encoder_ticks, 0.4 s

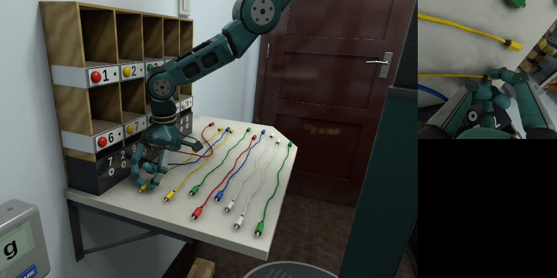R joints -51 32 29 -8 -67 -49, 334 385 12, -12 50 -86, -20 83 52, 20, tips 0 29 106, 11 6 150, -12 7 150. Torso joints 819. Base. Camera -150 751 353, 60 -72 -35, -76 -65 4
1471,2416,2373,1961,1290,1485,20,0,29,106,11,6,150,-12,7,150,819,0,0,2048

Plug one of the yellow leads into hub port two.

1472,2390,2444,1964,1246,1478,17,0,29,106,-10,-6,136,9,-5,136,819,0,0,2048
